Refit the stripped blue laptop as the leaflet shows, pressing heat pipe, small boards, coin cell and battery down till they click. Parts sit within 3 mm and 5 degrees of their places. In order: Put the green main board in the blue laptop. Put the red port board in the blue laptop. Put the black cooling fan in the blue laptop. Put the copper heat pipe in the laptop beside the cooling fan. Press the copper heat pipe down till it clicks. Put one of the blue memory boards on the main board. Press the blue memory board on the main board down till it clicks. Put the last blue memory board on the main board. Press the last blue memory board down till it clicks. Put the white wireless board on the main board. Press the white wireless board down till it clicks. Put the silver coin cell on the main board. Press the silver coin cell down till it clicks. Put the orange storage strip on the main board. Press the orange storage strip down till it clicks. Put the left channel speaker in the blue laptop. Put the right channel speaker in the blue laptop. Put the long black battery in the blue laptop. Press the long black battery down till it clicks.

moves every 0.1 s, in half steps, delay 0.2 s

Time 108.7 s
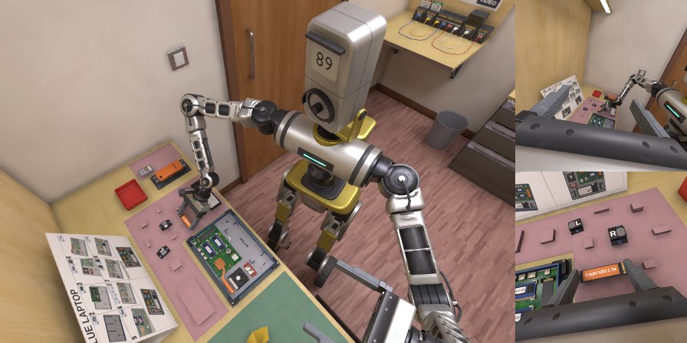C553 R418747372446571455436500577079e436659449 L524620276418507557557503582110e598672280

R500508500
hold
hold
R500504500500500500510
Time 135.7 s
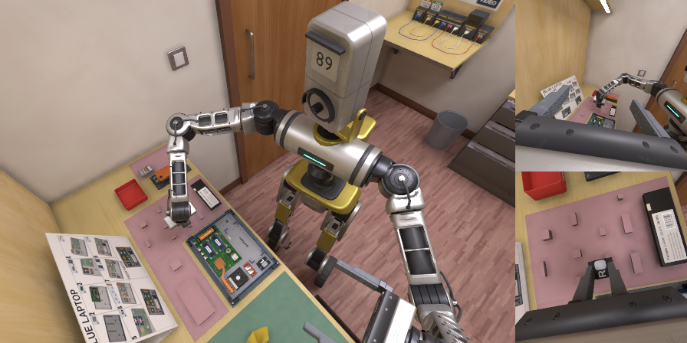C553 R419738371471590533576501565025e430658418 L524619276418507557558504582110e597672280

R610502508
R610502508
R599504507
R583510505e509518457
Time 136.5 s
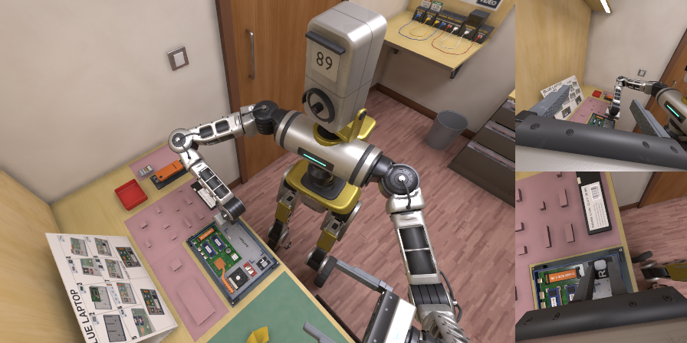C553 R461740374471590533576500565025e432665406 L525619276418507557557503582110e598671280

R498506500
hold
R500500500
hold
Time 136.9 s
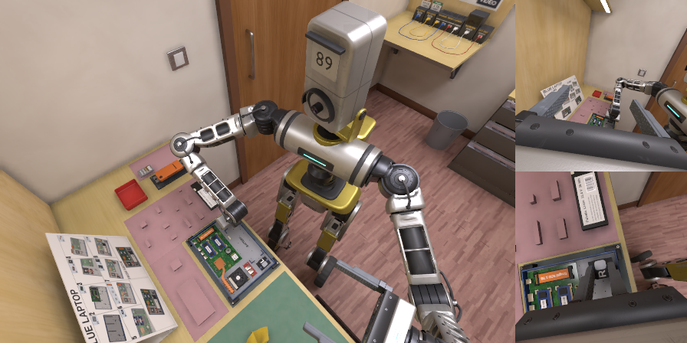C553 R462744374472590533576500565025e433668405 L524620276418507557557503582110e598672281

hold
R500504498
R498506498
R498510500
R500512500
R500512500
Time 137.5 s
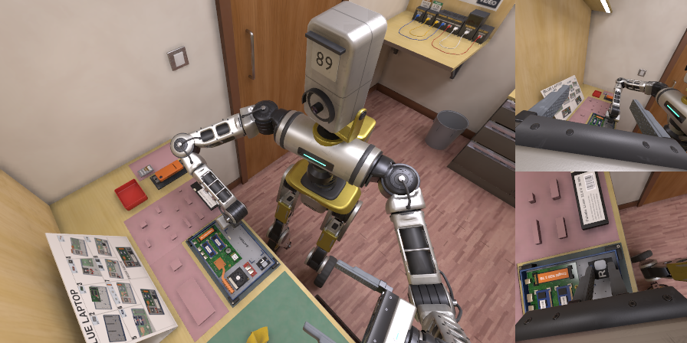C553 R462745374472590533576500565025e433668405 L524620276418507557557503582110e598672281

R500510500
R500506500
hold
hold
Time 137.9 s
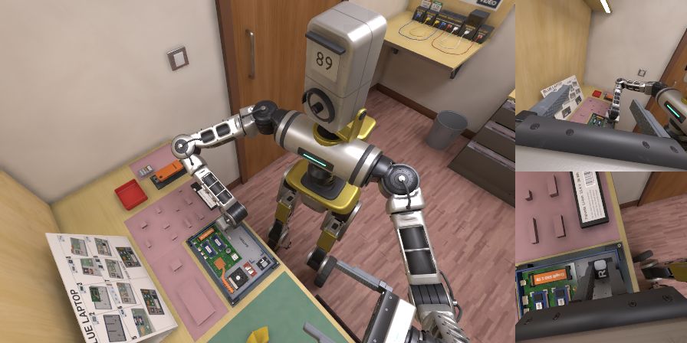C553 R462747374472590533576500565025e433669405 L524620276418507557557503582110e598672281

R500502500500500500510
R500502500500500500506
hold
hold
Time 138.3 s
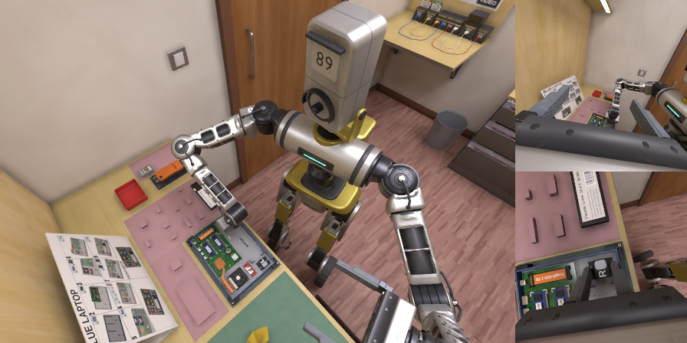C553 R462748374472590533576500565033e433669405 L524620276418507557557503582110e598672281

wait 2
R500500500
hold
R500488500
R498468500
R486460516500500500535
R465466544
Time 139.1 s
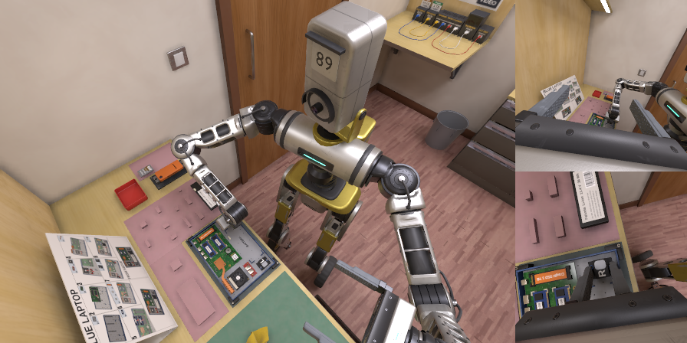C553 R462746374472590533576500565031e433669405 L524620276418507557557503582110e598672281

R447478566498500498500
R440492577
R436498580
R435500582500500498500
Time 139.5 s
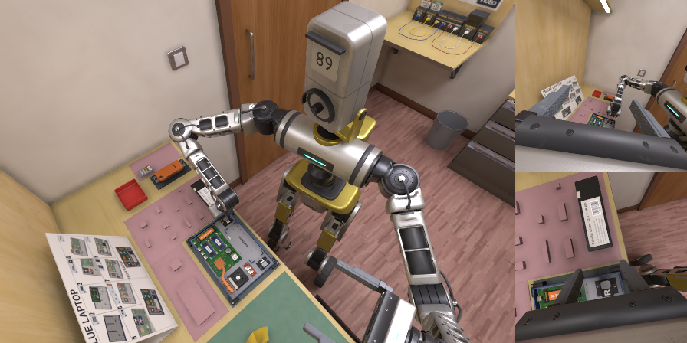C553 R453739384473591532576500565066e430663418 L524619276418507557557503582110e598672281

R438500579498500498500
R444500573
R458508555
R477524529500500500500
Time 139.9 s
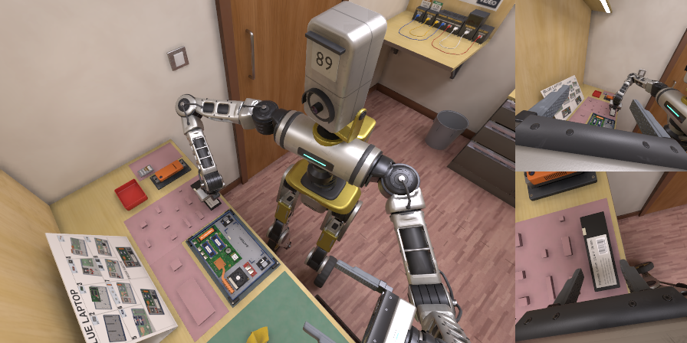C553 R440739402474591531576500565066e434657443 L524619276418507557557503582110e598672281

R491524509
R496512502
hold
hold
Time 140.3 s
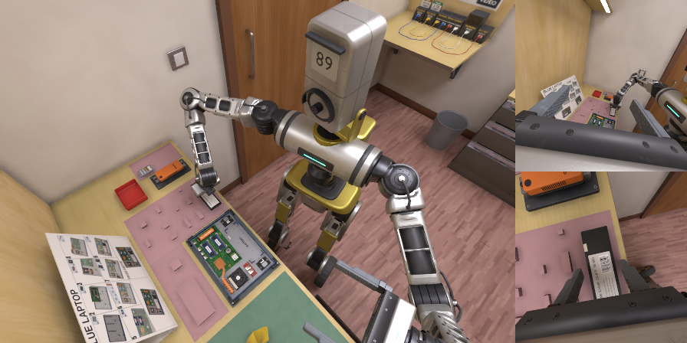C553 R435743407474591531576500565066e437656451 L524620276418507557557503582110e598672281

hold
R498508500
R496518500
R496520502
R498518500
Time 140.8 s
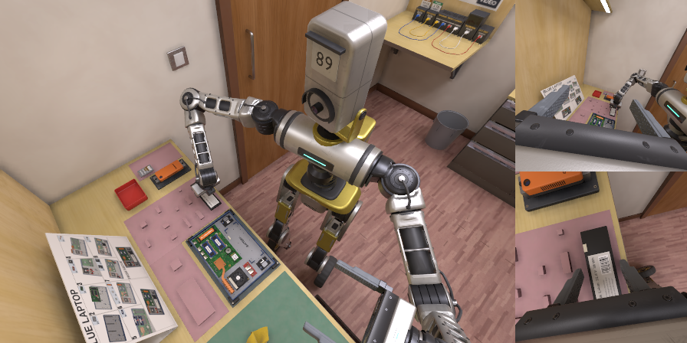C553 R435744408474591531576500565066e437656451 L524620276418507557557503582110e598672281

R500512500
hold
hold
hold
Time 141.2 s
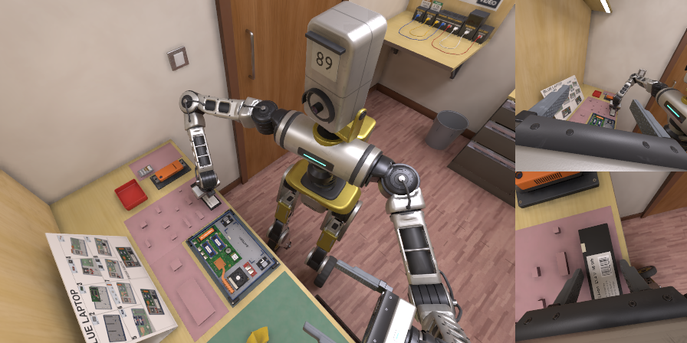C553 R434748408474591531576500565066e436657449 L524620276418507557557503582110e598672281

R500498500500500500482
hold
R500500500
hold
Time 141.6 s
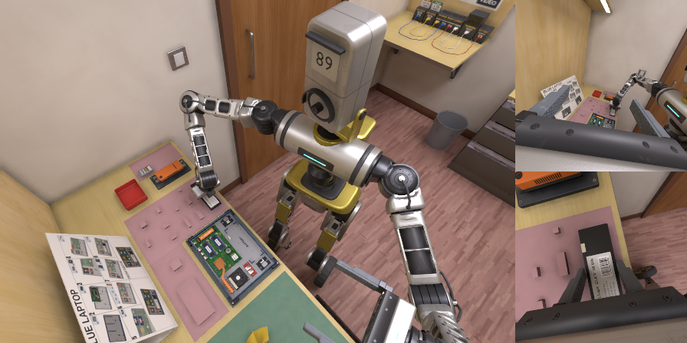C553 R434748408474591531576500565055e436657449 L524620276418507557557503582110e598672281

R500488500
R500468498500500500490
R511456487
R530454464502500500500
R546466441502500498500e475502438
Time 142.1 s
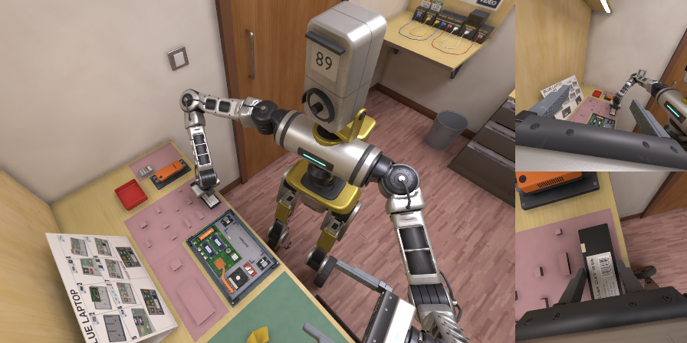C553 R434745408474591531576500565055e437656451 L524620276418507557557503582110e598672281

R558486427502500498500
R562496421502500498500
R566500420504500498500
R566500420502500498500
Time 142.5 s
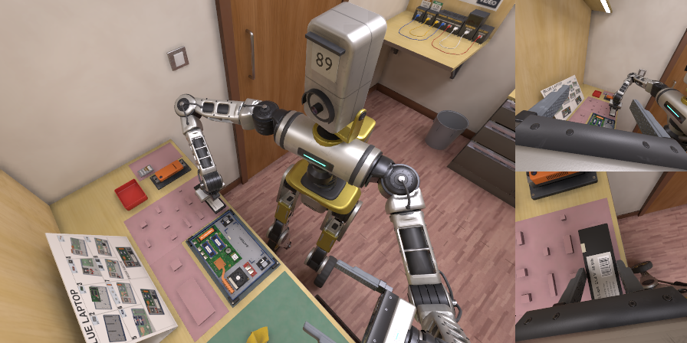C553 R443738396474591532576499565055e432657439 L524620276418507557557503582110e597672280

R565500418502500498500
R565500418502500496500e512518390
R565500418
R564498420500500498500
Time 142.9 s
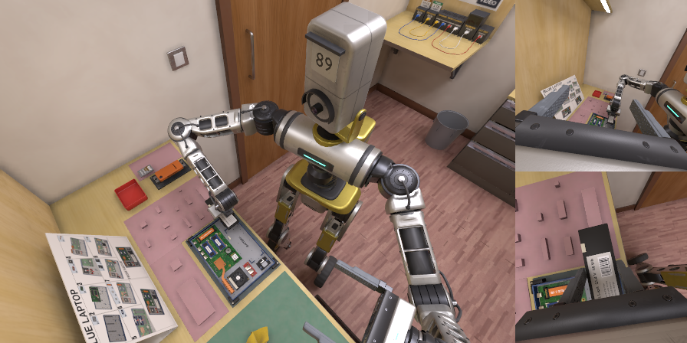C553 R458738379476591534576496565055e431663414 L524620276418507557557503582110e597672280

R564498420502500498500
R559504429
R546512443500498498500
R530522462
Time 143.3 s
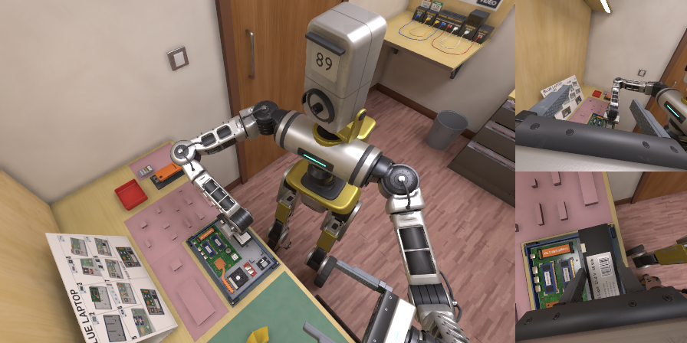C553 R472738361478591535576494564055e437667392 L524620276418507557557503582110e597672280

R512530483
R502528498500500500500
R500516500
R500506500
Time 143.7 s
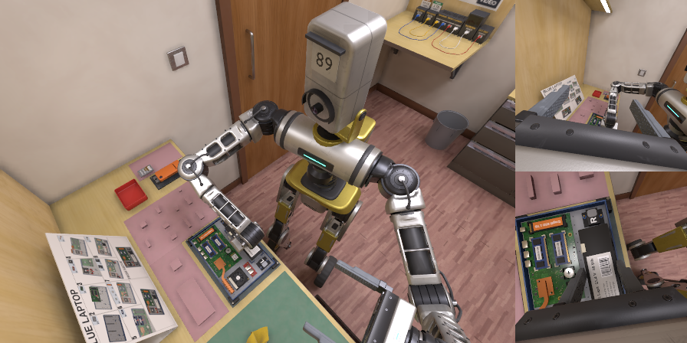C553 R479742352478591535576493565055e443671382 L524620276418507557557503582110e597672280

hold
hold
hold
R500504500
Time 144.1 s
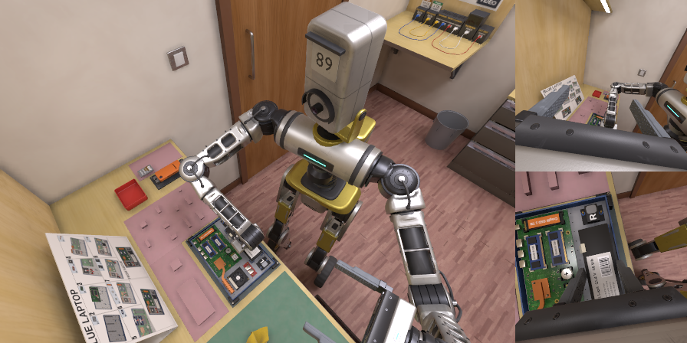C553 R479745352478591535576493565055e443672382 L524620276418507557557503582110e597672280

R500508500500502500500
R500510500
R500510500
R500508500
hold
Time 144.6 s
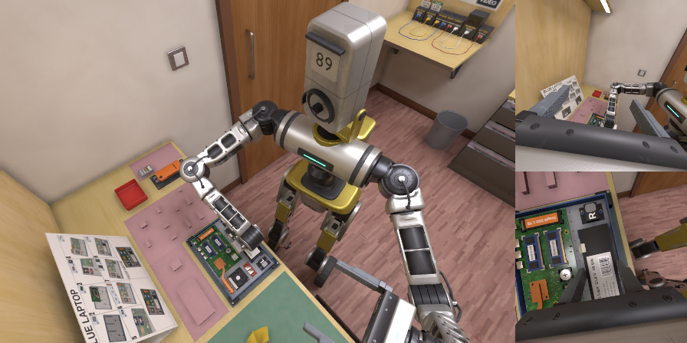C553 R479746352479591535576493564055e443673382 L524620276418507557557503582110e597672280

hold
R500500500500500500500
hold
hold
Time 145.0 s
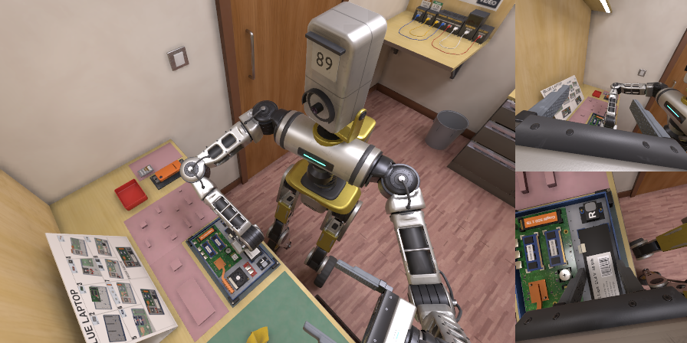C553 R479747352478591535576494564055e444673382 L525619276418507557557504582110e597672280

hold
R500500500500500500500
hold
R500500500
hold
